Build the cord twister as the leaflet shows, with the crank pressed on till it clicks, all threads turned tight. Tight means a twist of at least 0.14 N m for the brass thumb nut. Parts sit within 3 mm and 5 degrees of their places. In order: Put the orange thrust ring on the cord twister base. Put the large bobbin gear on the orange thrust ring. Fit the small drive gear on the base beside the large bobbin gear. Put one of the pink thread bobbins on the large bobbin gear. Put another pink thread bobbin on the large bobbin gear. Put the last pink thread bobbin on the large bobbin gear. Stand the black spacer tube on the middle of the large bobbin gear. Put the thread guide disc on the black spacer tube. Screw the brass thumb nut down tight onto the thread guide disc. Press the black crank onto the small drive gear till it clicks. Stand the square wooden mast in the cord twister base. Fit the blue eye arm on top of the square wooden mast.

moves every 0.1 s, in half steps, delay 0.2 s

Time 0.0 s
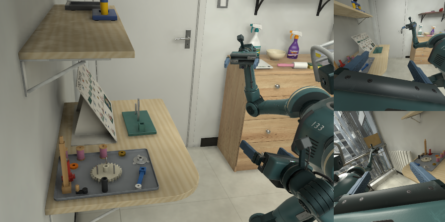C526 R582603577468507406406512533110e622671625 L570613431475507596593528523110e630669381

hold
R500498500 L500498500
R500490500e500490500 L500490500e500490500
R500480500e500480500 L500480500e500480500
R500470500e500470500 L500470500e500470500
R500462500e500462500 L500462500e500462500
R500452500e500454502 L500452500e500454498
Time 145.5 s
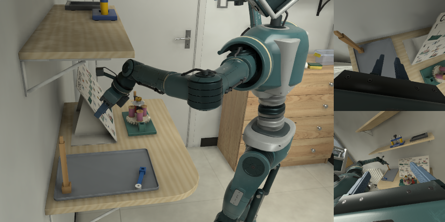C526 R570543648425507434435512575110e629611671 L447629499443581515523499597029e529578436

L460494417498464502500
L458496417500464500500
L454504418500466500500
L451516428500472500500
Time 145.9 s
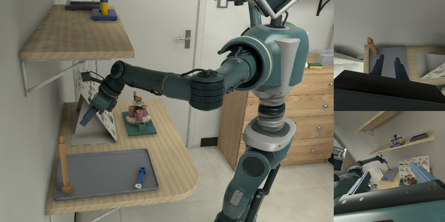C526 R570543648425507434435512575110e629611671 L437628479441581497494500600029e529578436

L457526451498482500500
L468528476498492500500
L482518493
hold
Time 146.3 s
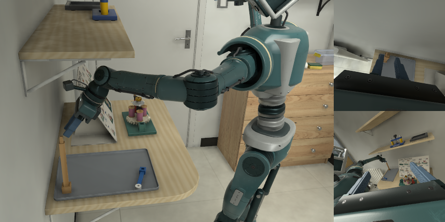C526 R570543648425507434435512575110e629611671 L428631466443581487477499597029e525579438

hold
hold
hold
L496512500502500500500
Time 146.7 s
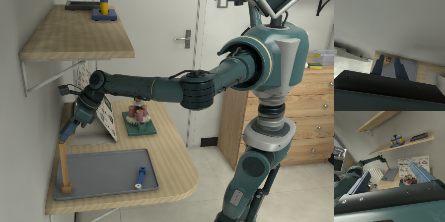C526 R570543648425507434435512575110e629611671 L426633465443581486476500597029e524580439

L492526497
L486546497
L484558497502502500500
L490556497
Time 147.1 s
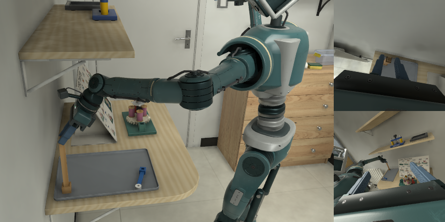C526 R570543648425507434435512575110e629611671 L424639465443581487476499597029e522580440

L498544498
L500528500
L500518500
L500510500
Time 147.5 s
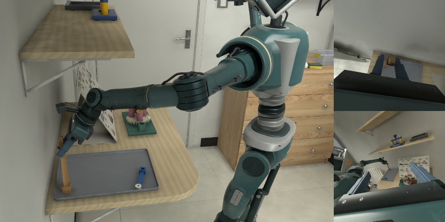C526 R570543648425507434435512575110e629611671 L423648464442581488477498597029e520582442

hold
hold
L500500500500500498471
hold
hold
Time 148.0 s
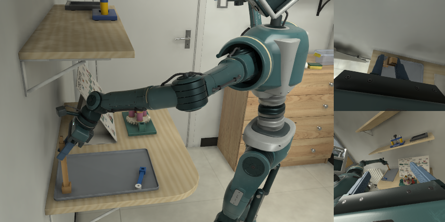C526 R570543648425507434435512575110e629611671 L423649464442581488477498597029e520582442

hold
hold
hold
hold
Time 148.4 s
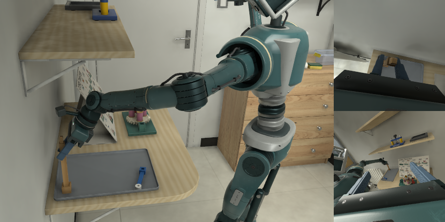C526 R570543648425507434435512575110e629611671 L423649464443581488477498597021e519582442

hold
hold
hold
L500482500
L500462500
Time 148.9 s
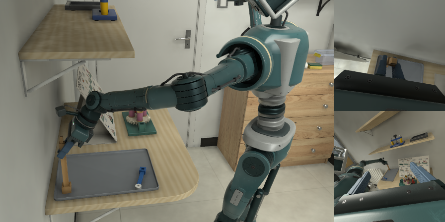C526 R570543648425507434435512575110e629611671 L423649464443581488477498597015e519582442

L500448500
L502442504
L512442523500508500500
L523448548500518500500
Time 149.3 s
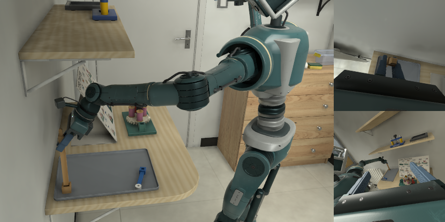C526 R570543648425507434435512575110e629611671 L423640465443581488477498597015e521581441

L533468571500528502500
L540490585500536500500
L545502594500538500500
L545504594500538500500
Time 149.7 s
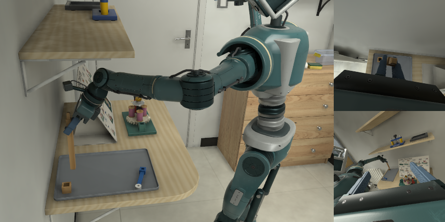C526 R570543648425507434435512575110e629611671 L430633478441581498496499600015e524579439

L545504594500538500500
L547502596500538500500
L547502596500538500500
L547502594500538498500
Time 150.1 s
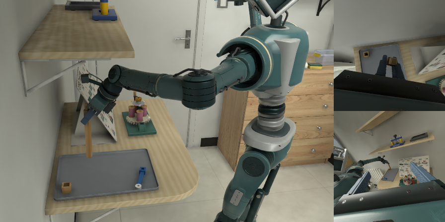C526 R570543648425507434435512575110e629611671 L438633496442581512520499598015e525579439

L547502594500538498500
L547502594500538500500
L547502594500538500500
L549502594500538500500
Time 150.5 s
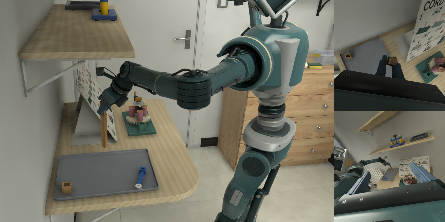C526 R570543648425507434435512575110e629611671 L450634518449581529549500587015e521581441

L550502592500538500500
L550502590502538500500e466508528
L550502592502538498500e462506533
L550500592500538500500e459508541
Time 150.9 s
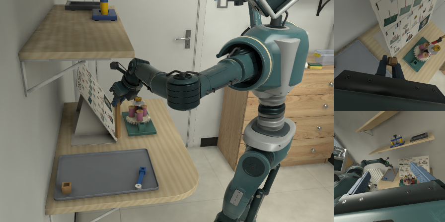C526 R570543648425507434435512575110e629611671 L460634538459581542571500570015e514583447

L550502592500538500500e459514545
L550502590500538500500e458512551
L550502590500538500500
L548500586500536500500
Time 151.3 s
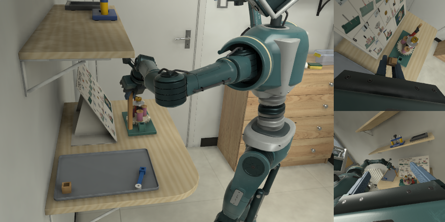C526 R570543648425507434435512575110e629611671 L471634557473581552588499548015e505586456

L539500567500528500500
L527500546500520500500
L514500523
hold
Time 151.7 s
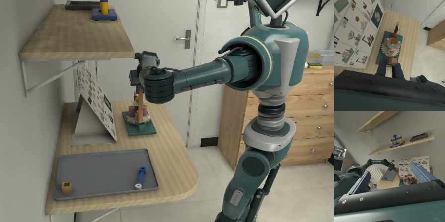C526 R570543648425507434435512575110e629611671 L479635572484581556596500528015e499588467

hold
hold
hold
L500508498500502500500
L500514496502502500500
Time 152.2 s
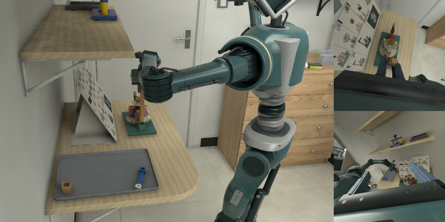C526 R570543648425507434435512575110e629611671 L480635573485581557596500527015e498588467

L500518496
L500518498
L500516500
L500512500
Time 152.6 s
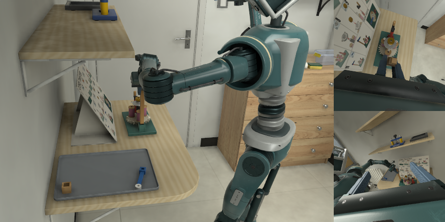C526 R570543648425507434435512575110e629611671 L480638572485581557597499526015e499589467

L500506500
hold
hold
L500510500
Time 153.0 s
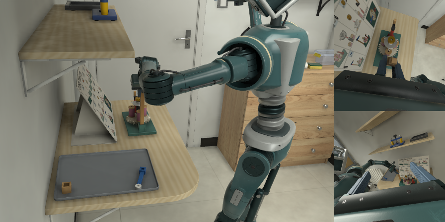C526 R570543648425507434435512575110e629611671 L480640572485581557597499526015e499590467

L500520500
L500526500
L500524502
L500520502
L500512500
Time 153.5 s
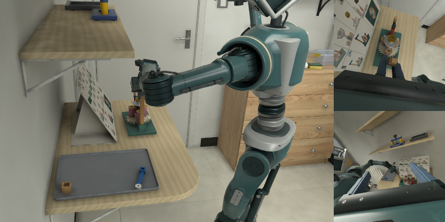C526 R570543648425507434435512575110e629611671 L480643572485581557597499526015e499591467

L500506500
hold
hold
hold
L500502500500498500510
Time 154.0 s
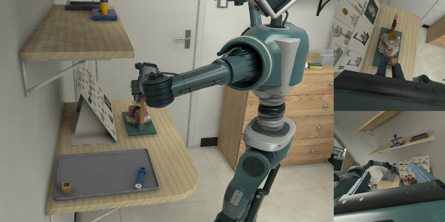C526 R570543648425507434435512575110e629611671 L480646572485581557597499526015e499592467

L500502500500498500509
hold
hold
hold
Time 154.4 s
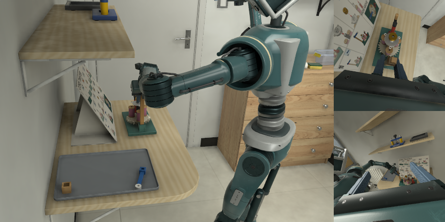C526 R570543648425507434435512575110e629611671 L479646572484581557596499527024e499592467

hold
hold
hold
hold
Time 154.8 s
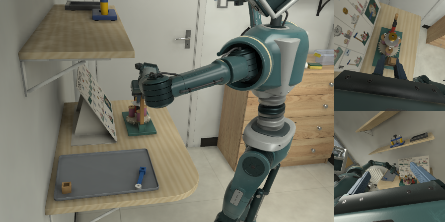C526 R570543648425507434435512575110e629611671 L480646572485581557596499527024e499592467

hold
hold
hold
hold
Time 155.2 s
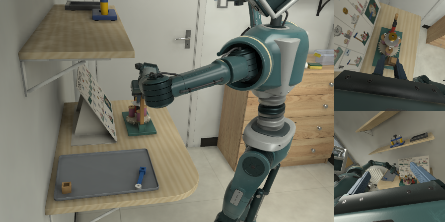C526 R570543648425507434435512575110e629611671 L480646572485581557596499527024e499592467

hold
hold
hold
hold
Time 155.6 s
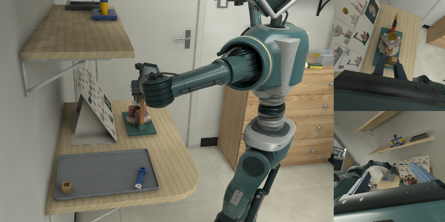C526 R570543648425507434435512575110e629611671 L480646572485581557596499527024e499592467

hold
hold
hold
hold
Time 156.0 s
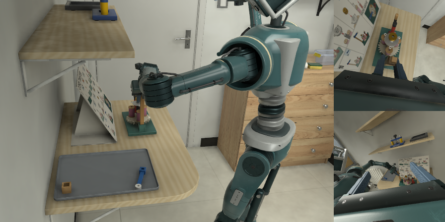C526 R570543648425507434435512575110e629611671 L480646572484581557596499527024e499592467

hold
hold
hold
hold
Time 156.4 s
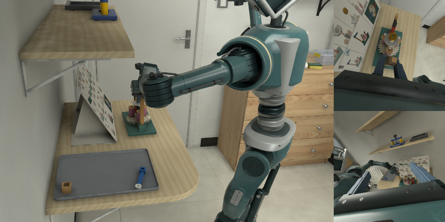C526 R570543648425507434435512575110e629611671 L480646572484581557596499527024e499592467

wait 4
L500480500
L500456500e498478496
L498426496500496498500
L501408492500490498500
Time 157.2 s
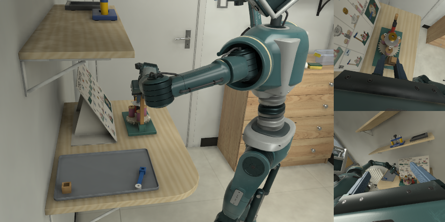C526 R570543648425507434435512575110e629611671 L480643572485581557596499527024e499590467

L499410482500480496500
L500430474500472496500
L498462470500466494500
L498490468500462494500
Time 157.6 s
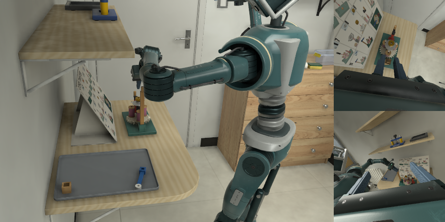C526 R570543648425507434435512575110e629611671 L480626569480581556593497537024e500585464

L498510468500462494500
L500518468500464494500
L500524468500464494500
L500524466500462494512
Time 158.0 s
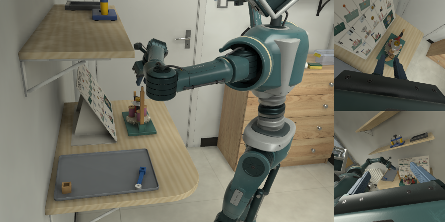C526 R570543648425507434435512575110e629611671 L479624563470582549580494560024e502584461

L500524466500462494500
L500524466500464494500
L500524466500464494500
L500522468500464494500e502498498
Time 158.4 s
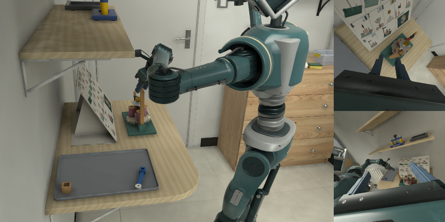C526 R570543648425507434435512575110e629611671 L480629555461583540560490579036e503585459

L500522466498462494500
L502522466498462494500
L504524466500464494500
L502524466500464494500
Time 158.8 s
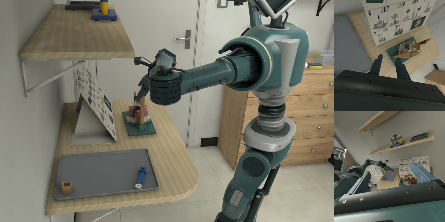C526 R570543648425507434435512575110e629611671 L480634548455585528536489593036e504586458

L502524466500462494500
L502522466500462494500
L504522466500464494500
L504522466500464494500
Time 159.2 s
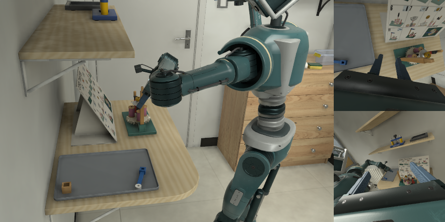C526 R570543648425507434435512575110e629611671 L480639541453587516509487599036e504587458

L504524466500464494500
L504524466498462494500
L504522466498462494500
L504522466500462494500
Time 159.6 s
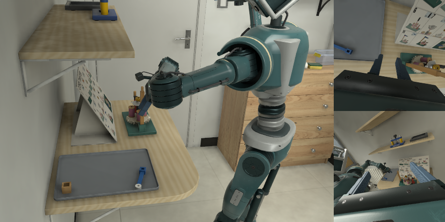C526 R570543648425507434435512575110e629611671 L481643535454589505485487598036e505588457

L505522464500464494500
L505524464500464494500
L506522466500464494500
L506522468500464494500e502498498
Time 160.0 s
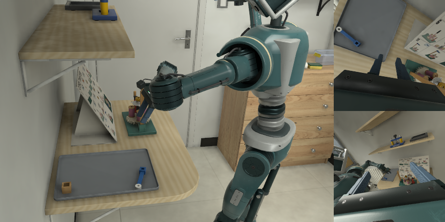C526 R570543648425507434435512575110e629611671 L482648526459591491455489589036e505590457

L506522468500462494500e500494500
L506522466500462494500e502496498
L506524466500464494500e506506494
R500500500 L506524466500464494500e507502492
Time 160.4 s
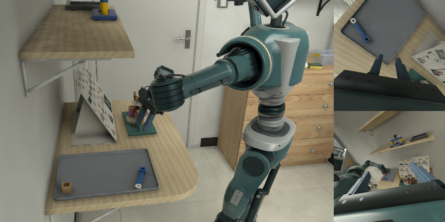C526 R570543648425507434435512575110e629611671 L483653520466592482435490575036e506589456

L508522469500464494500e506504494
L506522468500462494500e507502492
L508522469500464494500
L506522468500464494500
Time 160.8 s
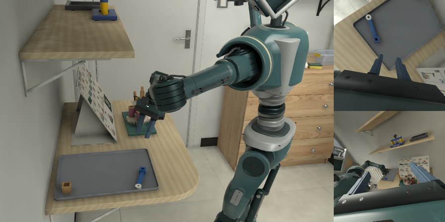C526 R570543648425507434435512575110e629612671 L485657513476594475417493555036e507590455

L508522469500464494500
L508524469500462494500
L507530462500464494500
L505538458500468494500
